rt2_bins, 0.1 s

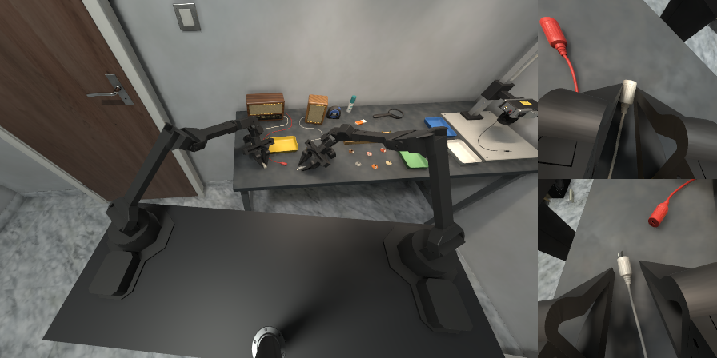R 430 -104 11, -31 60 -74, 87 49 3, 31. L 426 75 12, -46 -30 -84, -60 80 5, 14. Camera -135 6 696, 58 5 -82, 8 -100 0

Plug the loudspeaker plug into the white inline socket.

0 128 128 128 128 128 128 133 128 128 128 128 128 128 240
